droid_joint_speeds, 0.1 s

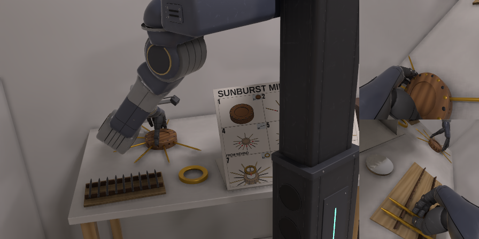R joints 90 68 -107 59 119 -69 -104, 358 -480 829, 0 0 -100, 46 89 0, 2, tips 15 39 124, 23 56 125, 6 56 125, -10 40 64, -21 39 58. L joints 18 44 -66 63 43 -49 -6, 575 11 831, 0 1 -100, -75 67 1, 96, tips 15 18 120, 22 -111 122, 4 -110 124, -12 -104 122, -28 -101 104. Torso joints 647. Base. Camera -626 634 1479, 79 -47 -40, -54 -84 -9

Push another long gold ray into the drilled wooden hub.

[0.00, 0.00, 0.00, 0.00, 0.00, 0.00, 0.00, 1.00, 0.000, 0.000, 0.000, 0.000, 0.000, 0.000, 0.002, -0.010, -0.004, 0.000, 0.000, -0.016, 0.003, 0.005, -0.012, 0.00, 0.00, 0.00, 0.00, 0.00, 0.00, 0.00, 0.00, 0.000, 0.000, 0.000, 0.000, 0.000, 0.000, 0.000, 0.000, 0.000, 0.000, 0.000, 0.000, 0.000, 0.000, 0.000, 0.000, 0.000, 0.000, 0.00]
